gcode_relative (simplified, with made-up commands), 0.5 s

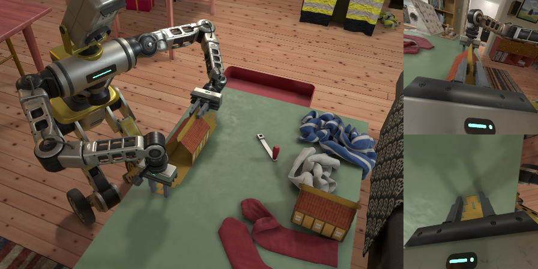R 519 -73 732, 0 0 -100, -91 -40 0, 38. L 403 184 839, 40 -91 -1, -91 -40 0, 18. Base. Camera 1144 -462 1663, -54 49 -68, 67 74 0

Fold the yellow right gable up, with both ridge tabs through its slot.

T1 G91 G1 X0.0 Y0.0 Z0.0 A0.0 B0.0 C0.0 S37.6
T2 G91 G1 X0.3 Y0.0 Z-2.4 A-0.1 B0.3 C0.0 S11.1
